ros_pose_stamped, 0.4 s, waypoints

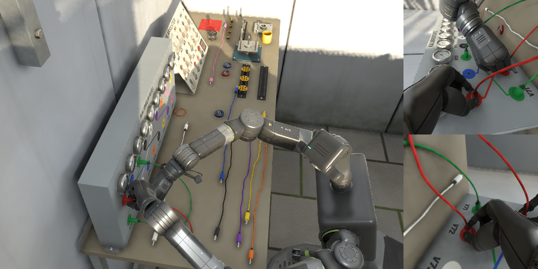R 744 87 76, 78 -3 -63, -2 100 -7, 0, tips 17 37 123, 17 60 125, 7 45 63, -10 44 56, -22 42 51. L 746 170 191, 77 -9 -63, -1 99 -14, 1, tips 18 -36 124, 16 -59 126, 7 -45 63, -10 -43 56, -22 -42 51. Base. Camera 409 823 1182, 12 -70 -71, -99 -16 0
right_pose: {position: {x: 0.7437, y: 0.0875, z: 0.0758}, orientation: {x: -0.022, y: 0.902, z: -0.028, w: 0.431}}
right_gripper: {position: 0.0002}
right_thumb: {thumb_x: 0.0167, thumb_y: 0.0369, thumb_z: 0.1229}
right_index: {index_x: 0.0167, index_y: 0.0595, index_z: 0.1253}
right_middle: {middle_x: 0.0068, middle_y: 0.0447, middle_z: 0.0627}
right_ring: {ring_x: -0.0104, ring_y: 0.0435, ring_z: 0.0555}
right_little: {little_x: -0.0219, little_y: 0.0422, little_z: 0.0507}
left_pose: {position: {x: 0.7463, y: 0.1705, z: 0.1911}, orientation: {x: -0.034, y: 0.903, z: -0.063, w: 0.424}}
left_gripper: {position: 0.0006}
left_thumb: {thumb_x: 0.0182, thumb_y: -0.0361, thumb_z: 0.1238}
left_index: {index_x: 0.0162, index_y: -0.0588, index_z: 0.1256}
left_middle: {middle_x: 0.0066, middle_y: -0.0447, middle_z: 0.0626}
left_ring: {ring_x: -0.0099, ring_y: -0.0433, ring_z: 0.0557}
left_little: {little_x: -0.0217, little_y: -0.0419, little_z: 0.0509}
base: {forward: 0.0000, left: 0.0000, turn_left: 0.000}

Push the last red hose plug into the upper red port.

right_pose: {position: {x: 0.7532, y: 0.0820, z: 0.0748}, orientation: {x: -0.018, y: 0.900, z: -0.030, w: 0.435}}
right_gripper: {position: 0.0000}
right_thumb: {thumb_x: 0.0169, thumb_y: 0.0420, thumb_z: 0.1209}
right_index: {index_x: 0.0168, index_y: 0.0536, index_z: 0.1234}
right_middle: {middle_x: 0.0068, middle_y: 0.0450, middle_z: 0.0634}
right_ring: {ring_x: -0.0107, ring_y: 0.0428, ring_z: 0.0560}
right_little: {little_x: -0.0214, little_y: 0.0422, little_z: 0.0509}
left_pose: {position: {x: 0.7551, y: 0.1746, z: 0.1867}, orientation: {x: -0.040, y: 0.901, z: -0.059, w: 0.427}}
left_gripper: {position: 0.0000}
left_thumb: {thumb_x: 0.0182, thumb_y: -0.0422, thumb_z: 0.1217}
left_index: {index_x: 0.0172, index_y: -0.0529, index_z: 0.1236}
left_middle: {middle_x: 0.0066, middle_y: -0.0448, middle_z: 0.0626}
left_ring: {ring_x: -0.0103, ring_y: -0.0428, ring_z: 0.0556}
left_little: {little_x: -0.0209, little_y: -0.0413, little_z: 0.0512}
base: {forward: 0.0003, left: 0.0000, turn_left: 0.000}
